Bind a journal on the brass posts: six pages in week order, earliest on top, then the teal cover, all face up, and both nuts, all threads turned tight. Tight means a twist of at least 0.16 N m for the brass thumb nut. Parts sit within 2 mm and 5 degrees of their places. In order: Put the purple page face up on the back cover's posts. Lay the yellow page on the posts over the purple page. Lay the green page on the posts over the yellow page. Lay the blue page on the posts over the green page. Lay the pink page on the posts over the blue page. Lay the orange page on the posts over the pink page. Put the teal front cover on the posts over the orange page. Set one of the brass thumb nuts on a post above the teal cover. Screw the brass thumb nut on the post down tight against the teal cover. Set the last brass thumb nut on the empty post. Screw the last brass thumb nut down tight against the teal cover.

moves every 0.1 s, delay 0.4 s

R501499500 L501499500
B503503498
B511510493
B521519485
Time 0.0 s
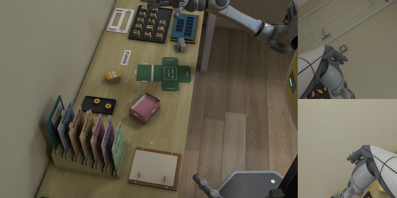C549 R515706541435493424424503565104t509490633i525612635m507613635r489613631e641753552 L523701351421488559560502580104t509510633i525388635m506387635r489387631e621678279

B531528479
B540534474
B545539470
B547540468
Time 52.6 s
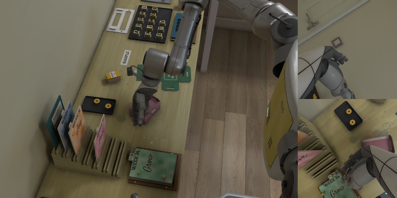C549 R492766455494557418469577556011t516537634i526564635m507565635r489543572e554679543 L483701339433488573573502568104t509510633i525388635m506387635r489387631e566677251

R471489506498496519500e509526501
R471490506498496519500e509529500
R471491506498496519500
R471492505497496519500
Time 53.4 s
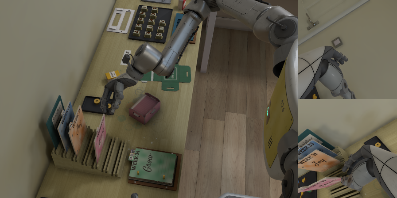C549 R466756459478546414426550546012t516536634i526564635m507565635r489543572e561694545 L483701340433488573574502568104t509510633i525388635m506387635r489387631e566677251

R471494504498496518500
R472495505498496517500
R475495504498497516500
R482496503498499512500
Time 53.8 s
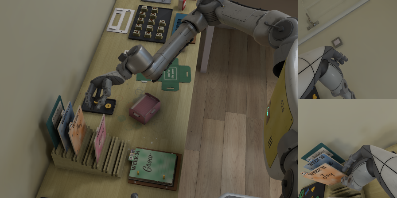C549 R453752461473538412413529539012t516536634i526564635m507565635r489543572e562707542 L483701340433488573574502568104t509510633i525388635m506387635r489387631e566677251

R489498502498499508500
R495498501499500504500
hold
hold
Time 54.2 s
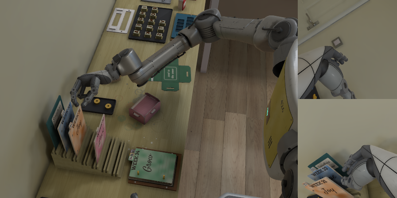C549 R441750462470529409406508533012t516536634i526564635m507565635r489543572e561722534 L483701340433488573573502568104t509510633i525388635m506387635r489387631e566677251

hold
hold
R500499495
R499499488
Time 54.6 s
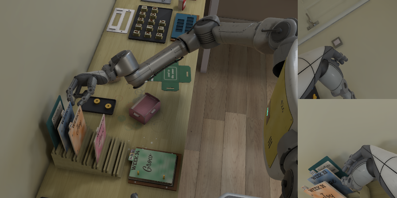C549 R439749462469527409406504533012t516536634i526564635m507565635r489543572e560726531 L483701339433488573574502568104t509510633i525388635m506387635r489387631e566677251

R498499483
R498500482
R498499483
R499499486
R500499493
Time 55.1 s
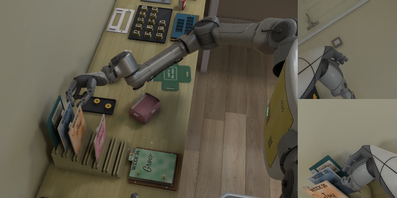C549 R439749461469527409406504533012t516536634i526564635m507565635r489543572e559727529 L483701340433488573573502568104t509510633i525388635m506387635r489387631e566677251

hold
R501499500m500501501
hold
Rm500502501
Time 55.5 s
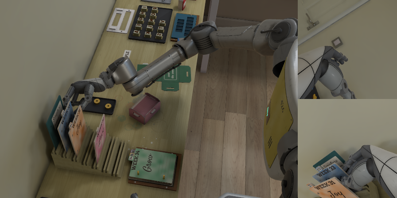C549 R437749453469527409406504533012t516536634i526564635m507565635r489543572e557729526 L483701339433488573573502568104t509510633i525388635m506387635r489387631e566677251

hold
Rt504521495i496483493m499500500
Rt505527491m499486492
Ri497485493m499483491
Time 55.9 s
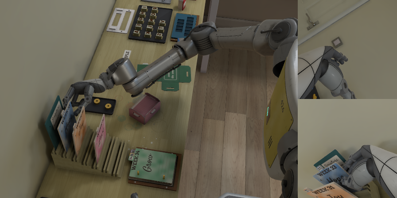C549 R437749452469527409406504533012t516536634i526564635m507564635r489543572e557730525 L483701340433488573574502568104t509510633i525388635m506387635r489387631e566677251

Rt507534482i498483491
Rt507535481m500490494
hold
hold
Ri494483491m499488493
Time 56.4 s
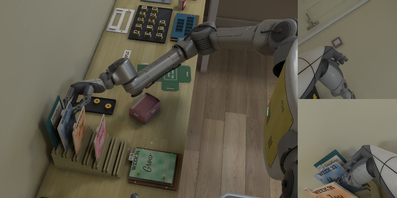C549 R437749452469527409406504533000t518544633i523559633m506559633r489543572e557730525 L483701339433488573573502568104t509510633i525388635m506387635r489387631e566677251

hold
hold
R501492501
R500483501
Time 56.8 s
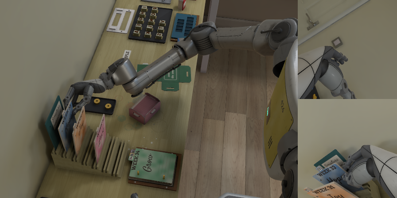C549 R437749452469527409406504533000t518545633i528558633m507560633r489543572e557730526 L483701339433488573573502568104t509510633i525388635m506387635r489387631e566677251

R500470501500500500500
R500460501499500499500
R500452500499500498500
R499448501e487451517
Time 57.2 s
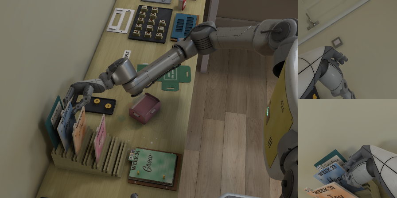C549 R437748452469527409406504533000t518545633i525559633m507560633r489543572e556729526 L483701339433488573573502568104t509510633i525388635m506387635r489387631e566677251

R499445501500500498500e487447515
R501446501e489446513
R507450499500499496500e494445513
R514455499499500493500
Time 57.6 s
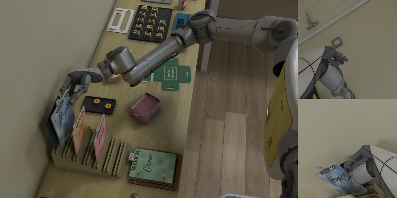C549 R437733452469526409406506533000t518545633i525559633m507560633r489543572e553718531 L483701340433488573574502568104t509510633i525388635m506387635r489387631e566677251

R525470498498500489500
R535486497498500487500
R543502496498500484500
R547514495497500483500
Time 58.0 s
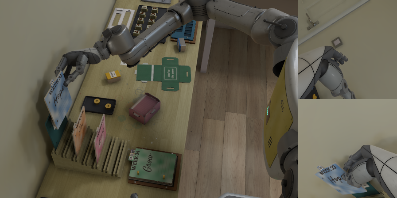C549 R437711452470527409406509533000t518545633i525559633m507560633r489543572e550695538 L483701339433488573573502568104t509510633i525388635m506387635r489387631e566677251

R548522494497500482500
R546526494497500481500
R543527495497500481500
R540529495497500481500
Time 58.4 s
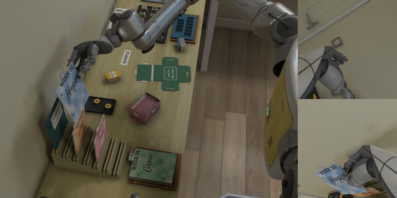C549 R448703451474529408409525534000t518545633i525559633m507560633r489543572e555678544 L483701339433488573574502568104t509510633i525388635m506387635r489387631e566677251

R537531495497500481500
R534533495497500481500
R531534496497500482500
R528535497497500482500e494494496
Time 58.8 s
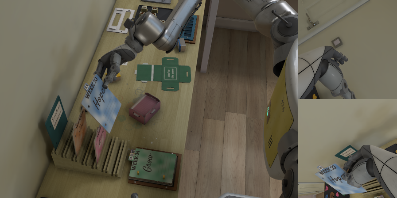C549 R467713449480530407420549533000t518545633i525559633m507560633r489543572e562672548 L483701340433488573574502568104t509510633i525388635m506387635r489387631e566677251

R525537497497500481500
R522537497498500481500
R520538498498500482500
R518540498497500482500
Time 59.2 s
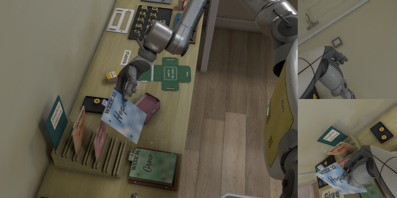C549 R484728447488530405439573531000t518545633i525559633m507560633r489543572e565671549 L483701339433488573574502568104t509510633i525388635m506387635r489387631e566677251

R517541498497500481500
R517540498498500481500e477505487
R516536498498501483500
R514532498498501485500
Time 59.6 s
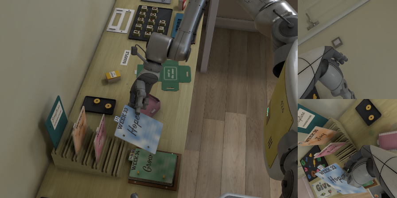C549 R493744446496528404461588527000t518545633i525559633m507560633r489543572e560670547 L483701339433488573573502568104t509510633i525388635m506387635r489387631e566677251

R512525499499500488500
R508516500499500492500
R505507500
R502501500
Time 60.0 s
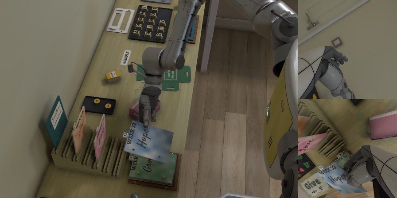C549 R500761445501523403486596523000t518545633i525559633m507560633r489543572e553673543 L483701339433488573573502568104t509510633i525388635m506387635r489387631e566677251

hold
hold
R500506497501499497500
R499513494501499495500
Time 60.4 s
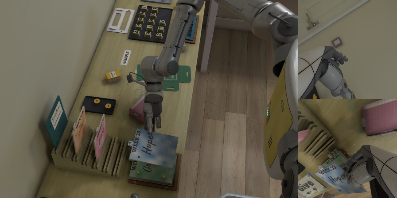C549 R504769444504521402499598521000t518545633i525559633m507560633r489543572e551679541 L483701340433488573574502568104t509510633i525388635m506387635r489387631e566677251

R498517488500499495500
R498517486500499496500
R499513488
R500508494
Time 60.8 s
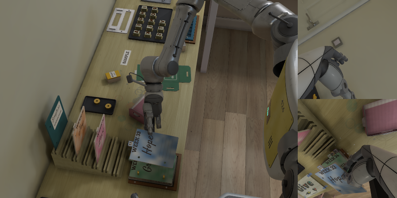C549 R504770444505522403500598522000t518545633i525559633m507560633r489543572e550680540 L483701339433488573573502568104t509510633i525388635m506387635r489387631e566677251

R501505498
R502505500
R501504500
R500503499
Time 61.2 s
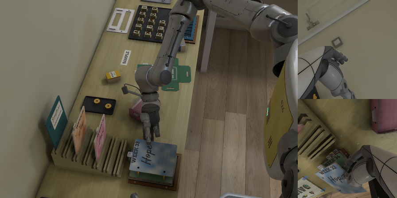C549 R503776439508521403505597522000t518545633i525559633m507560633r489543572e545686536 L483701339433488573573502568104t509510633i525388635m506387635r489387631e566677251

R500502499
R501502499
R502501500
R502501501
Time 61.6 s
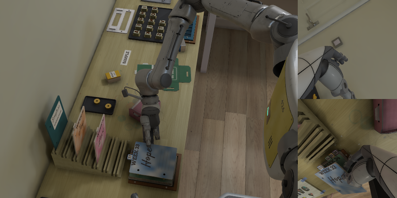C549 R503779438507522403505597522000t518545633i525559633m507560633r489543572e544688535 L483701339433488573573502568104t509510633i525388635m506387635r489387631e566677251

R502501502
R501501502
R500501501
R500501500501500499500
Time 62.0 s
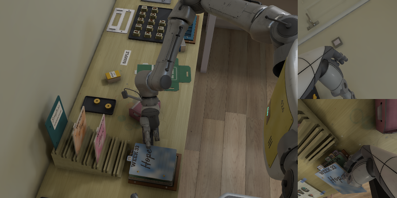C549 R502780437507522403505597522000t518545633i525559633m507560633r489543572e543689534 L483701339433488573573502568104t509510633i525388635m506387635r489387631e566677251

R500501500504500499500e490491493
R500500500508500499500
R501500499511500498500
R501501499512500498500
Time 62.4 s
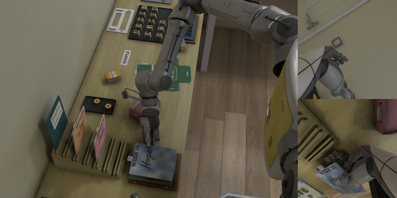C549 R502781438507522403505597522000t518545633i525559633m507560633r489543572e544689534 L483701339433488573573502568104t509510633i525388635m506387635r489387631e566677251

R501502499512500498500
R501502500512500498500
R501501501508500499500
hold
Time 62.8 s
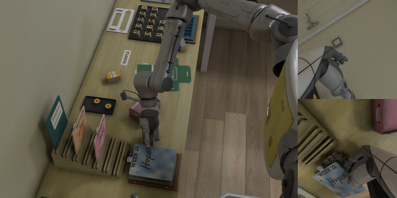C549 R502782438508531405507595532000t518545633i525559633m507560633r489543572e538683531 L483701339433488573573502568104t509510633i525388635m506387635r489387631e566677251

hold
hold
Rt504518493i498491496m499494497
R502499502t500501500i500499500m500499500
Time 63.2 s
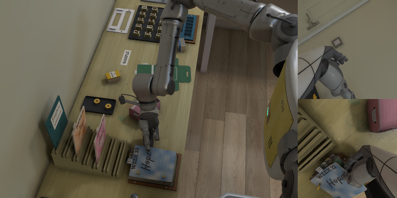C549 R502783437509544411510589545000t518545633i525559633m507560633r489543572e533678525 L483701339433488573573502568104t509510633i525388635m506387635r489387631e566677251

R502498505502500499500t500499500i500501500m500501500
R503497509505500499500
R503496511507500499500t500501499i500501499m500500499
R503495513507500499500t500501499i500501500m500501500
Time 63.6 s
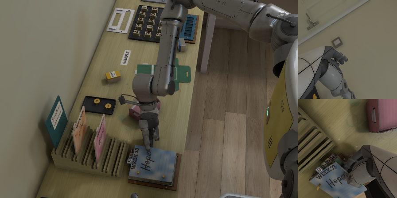C549 R502783438509545411510588546000t518545633i525559633m507560633r489543572e533678525 L483701339433488573573502568104t509510633i525388635m506387635r489387631e566677251

R504492516507499500500t500499500m500501500
R505487518507499503500t499495500i500503501m500502501
R503478519504498509500t499494501i500503501m500502501
R501472520501496514500t499495501i500503502m500502502
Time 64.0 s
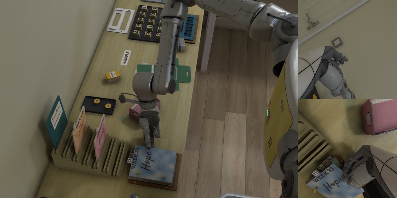C549 R503783441509551414511585551002t517543633i525560633m507561633r489543572e533675525 L483701339433488573574502568104t509510633i525388635m506387635r489387631e566677251

R497473517499495517500
R493479511498495518500m500501501
R488486507498495519500e528519523
R484490505498496519500e529532523
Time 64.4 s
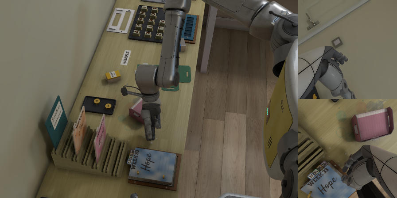C549 R503778448507559419506581559008t517539633i525563634m507563634r489543572e536668529 L483701339433488573574502568104t509510633i525388635m506387635r489387631e566677251

R483492505498496519500e529537520 Le499502500
R483492505498496519500e528538516
R484492505498496519500e527537513
R483493504498496519500e526539510
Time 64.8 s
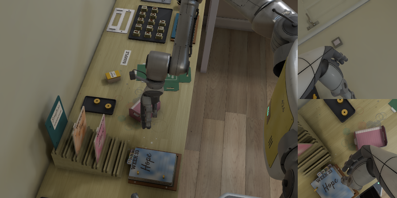C549 R501769453500558419484580558012t516537634i526565635m507564635r489543572e548669539 L483701339433488573574502568104t509510633i525388635m506387635r489387631e566677251

R483494503498495519500e526542507
R483495503498496519500e526544504
R482495504498496519500e524542501
R482496504497496519500
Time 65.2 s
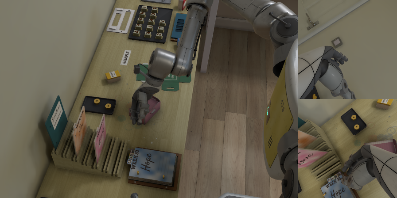C549 R492765455489555417456572554012t516537634i526565635m507565635r489543572e559683546 L483701340433488573574502568104t509510633i525388635m506387635r489387631e566677251

R482497503497496519500e519540495
R482498502498496520500e519543492
R482499503498496520500e517543489
R482499503498496519500
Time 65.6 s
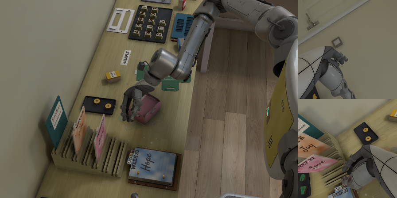C549 R484762456481549415435558548012t516537634i526565635m507565635r489543572e569699548 L483701340433488573574502568104t509510633i525388635m506387635r489387631e566677251

R482500502498496519500
R482500502498496519500
R484500502498496518500
R486500502498497516500
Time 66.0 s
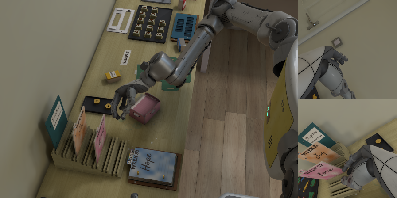C549 R476761457475541412418539542012t516537634i526565635m507565635r489543572e576714546 L483701340433488573574502568104t509510633i525388635m506387635r489387631e566677251

R489500501498498512500
R493500501498499508500
R497499500
hold
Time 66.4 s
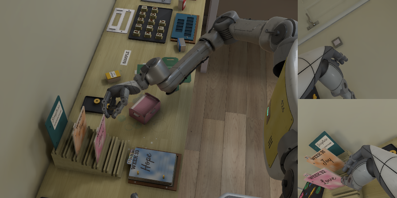C549 R468760458471532410408516535012t516537634i526565635m507565635r489543572e581730538 L483701340433488573574502568104t509510633i525388635m506387635r489387631e566677251

hold
hold
R502499498500500502500
R503499495501500504500
